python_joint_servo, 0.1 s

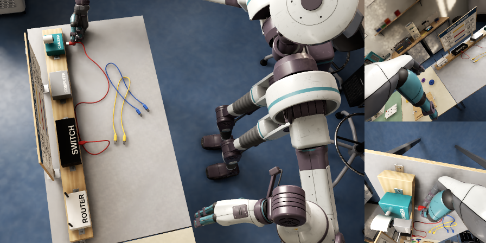R joints 67 40 -48 37 113 -81 90, 825 -394 48, 28 96 -6, -17 -1 -98, 0, tips 22 44 153, 24 71 155, 9 56 78. L joints 0 69 68 129 88 -108 21, 373 535 526, 0 0 -100, -100 0 0, 119, tips 21 14 152, 30 -130 154, 6 -130 154. Torso joints 524. Base. Camera 662 674 1711, -16 -35 -92, -98 13 12
right.servo_j([1.171, 0.695, -0.844, 0.651, 1.964, -1.414, 1.575])
right.gripper.move(0.000)
right.move_thumb(0.022, 0.044, 0.153)
right.move_index(0.024, 0.071, 0.155)
right.move_middle(0.009, 0.056, 0.078)
left.servo_j([0.008, 1.202, 1.184, 2.256, 1.543, -1.881, 0.359])
left.gripper.move(0.119)
left.move_thumb(0.021, 0.014, 0.152)
left.move_index(0.030, -0.130, 0.154)
left.move_middle(0.006, -0.130, 0.154)
torso.move(0.524)
base.move(0.000, 0.000, 0.000)

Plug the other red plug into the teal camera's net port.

right.servo_j([1.190, 0.682, -0.857, 0.635, 1.944, -1.414, 1.594])
right.move_thumb(0.023, 0.050, 0.151)
right.move_index(0.025, 0.064, 0.152)
left.servo_j([0.007, 1.202, 1.182, 2.255, 1.542, -1.879, 0.359])
